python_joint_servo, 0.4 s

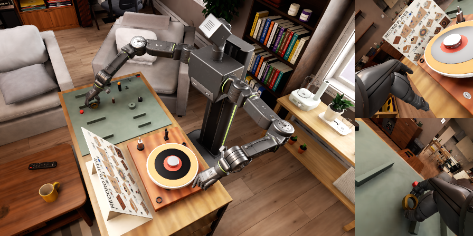R joints 97 50 -120 70 79 -37 40, 657 -383 39, 0 0 -100, 99 -14 0, 36, tips 13 15 104, 21 63 105, 6 63 105, -9 34 49, -18 33 44. L joints 95 83 -86 90 100 -63 -15, 515 458 178, -1 0 -100, -94 35 0, 53, tips 13 6 105, 13 -84 105, 5 -37 62, -8 -33 55, -18 -33 50. Torso joints 643. Base. Camera 930 733 1067, -45 -52 -73, -80 60 6
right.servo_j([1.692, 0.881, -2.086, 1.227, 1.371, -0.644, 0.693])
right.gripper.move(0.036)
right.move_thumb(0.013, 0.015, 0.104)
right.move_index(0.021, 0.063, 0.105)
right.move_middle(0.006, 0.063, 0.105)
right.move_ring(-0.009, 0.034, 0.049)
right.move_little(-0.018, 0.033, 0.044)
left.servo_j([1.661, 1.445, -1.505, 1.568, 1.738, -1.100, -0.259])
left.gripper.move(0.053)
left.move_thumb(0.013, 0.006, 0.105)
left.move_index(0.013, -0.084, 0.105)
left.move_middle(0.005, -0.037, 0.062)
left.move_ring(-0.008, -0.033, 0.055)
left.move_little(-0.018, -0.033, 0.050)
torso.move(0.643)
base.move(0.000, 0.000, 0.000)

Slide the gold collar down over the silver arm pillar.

right.servo_j([1.794, 0.830, -2.096, 1.471, 1.243, -0.741, 0.889])
right.gripper.move(0.021)
right.move_thumb(0.013, 0.026, 0.102)
right.move_index(0.019, 0.057, 0.104)
right.move_middle(0.006, 0.057, 0.104)
right.move_ring(-0.008, 0.035, 0.047)
right.move_little(-0.018, 0.034, 0.043)
left.servo_j([1.659, 1.446, -1.507, 1.569, 1.738, -1.097, -0.259])
left.move_index(0.012, -0.084, 0.105)
left.move_ring(-0.008, -0.034, 0.055)
left.move_little(-0.017, -0.033, 0.049)
torso.move(0.644)
